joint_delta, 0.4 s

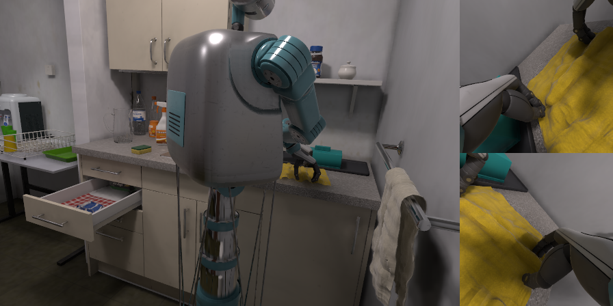R joints 51 -20 -87 49 13 -92 112, 440 80 310, 3 -3 -100, 80 -60 4, 50, tips 15 15 124, 21 80 125, 4 79 125. L joints 46 30 -48 55 78 -48 -46, 566 240 310, 2 -3 -100, -69 72 -4, 0, tips 14 -40 125, 21 -46 124, 4 -50 126. Torso joints 472. Base. Camera -396 -807 706, 44 86 -25, 89 -45 5

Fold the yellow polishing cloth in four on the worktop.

R498497498493499504501490t501505500i500495500m500495500 L500497500490503500492500t504476490i498513494m501509495 B500500500
